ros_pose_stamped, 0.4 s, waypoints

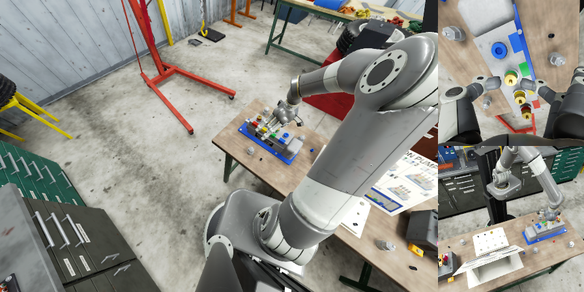R 576 43 152, 1 -1 -100, -71 71 -2, 35, tips 0 -31 158, 30 123 159, 0 28 160, -30 122 160. Base. Camera 2 180 819, 46 17 -87, 35 -94 0
pose: {position: {x: 0.5759, y: 0.0433, z: 0.1523}, orientation: {x: -0.384, y: 0.923, z: -0.007, w: 0.004}}
gripper: {position: 0.0352}
thumb: {thumb_x: 0.0000, thumb_y: -0.0306, thumb_z: 0.1581}
index: {index_x: 0.0303, index_y: 0.1228, index_z: 0.1587}
middle: {middle_x: 0.0000, middle_y: 0.0279, middle_z: 0.1601}
ring: {ring_x: -0.0303, ring_y: 0.1217, ring_z: 0.1597}
base: {forward: 0.0000, left: 0.0000, turn_left: 0.000}

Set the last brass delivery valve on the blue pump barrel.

pose: {position: {x: 0.5760, y: 0.0434, z: 0.1551}, orientation: {x: -0.384, y: 0.923, z: -0.007, w: 0.004}}
gripper: {position: 0.0349}
thumb: {thumb_x: 0.0000, thumb_y: -0.0305, thumb_z: 0.1584}
index: {index_x: 0.0303, index_y: 0.1247, index_z: 0.1572}
middle: {middle_x: 0.0000, middle_y: 0.0277, middle_z: 0.1603}
ring: {ring_x: -0.0303, ring_y: 0.1252, ring_z: 0.1563}
